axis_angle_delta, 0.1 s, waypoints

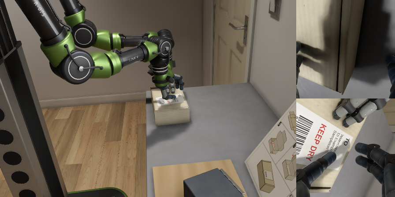R 513 94 885, 48 39 -79, 60 51 62, 30, tips 0 -24 146, 12 23 147, -12 23 146. L 500 225 832, 0 -37 -93, 4 93 -37, 126, tips 0 75 145, 12 -77 145, -12 -77 145. Base. Camera 352 -941 1423, 4 88 -47, 99 -9 -9

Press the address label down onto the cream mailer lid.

right position: -0.9 0.9 -1.7; rotation: -0.01 0.01 -1.00 4.5; gripper: 3.0; thumb: 0.0 0.0 0.0; index: 0.0 0.0 0.0; middle: 0.0 0.0 0.0
left position: -0.1 -0.1 -0.8; rotation: 0.98 0.19 0.07 2.3; gripper: 12.1; thumb: 0.0 0.0 0.0; index: 0.0 1.3 0.5; middle: 0.0 1.3 0.5
base: 0.0 0.0 0.0
